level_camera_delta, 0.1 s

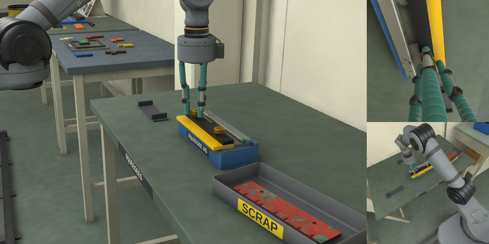R 36 380 1130, 1 100 0, -57 0 -82, 33. Base. Camera 467, 0 35 94, 100 0 0

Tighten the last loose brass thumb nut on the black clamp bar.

R500500500500444500500 B500500500
